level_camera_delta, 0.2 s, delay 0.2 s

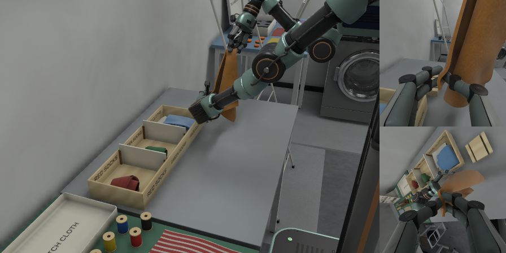R 159 452 1389, -45 83 -34, 61 56 56, 0, tips 0 -7 144, 12 6 146, -12 7 146. L 86 634 1367, 23 18 96, 97 0 -23, 0, tips 0 7 143, 12 -8 145, -12 -8 145. Base. Camera 800, -1 50 87, 100 1 0

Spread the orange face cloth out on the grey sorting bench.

R500500500t500505498i500497499m500495498 L500500500t500491495i500508497m500507497 B500500500
